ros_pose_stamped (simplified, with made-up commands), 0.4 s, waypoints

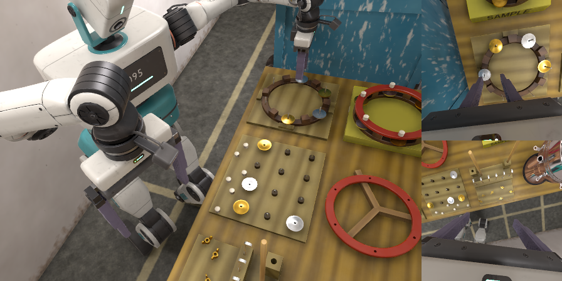R 470 -200 318, 0 0 -100, 0 -100 0, 128. L 324 522 82, 1 1 -100, 37 -93 0, 51. Base. Camera 782 -298 820, -50 41 -76, 72 69 -11
right_pose: {position: {x: 0.4699, y: -0.1999, z: 0.3182}, orientation: {x: -1.000, y: 0.001, z: 0.000, w: 0.000}}
right_gripper: {position: 0.1280}
left_pose: {position: {x: 0.3238, y: 0.5220, z: 0.0822}, orientation: {x: -0.982, y: -0.188, z: -0.005, w: 0.002}}
left_gripper: {position: 0.0505}
base: {forward: 0.0000, left: 0.0000, turn_left: 0.000}

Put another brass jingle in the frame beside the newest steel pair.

right_pose: {position: {x: 0.4700, y: -0.2000, z: 0.3181}, orientation: {x: -1.000, y: 0.001, z: 0.000, w: 0.000}}
left_pose: {position: {x: 0.3592, y: 0.3784, z: 0.0780}, orientation: {x: -0.982, y: -0.188, z: -0.002, w: 0.002}}
left_gripper: {position: 0.0555}
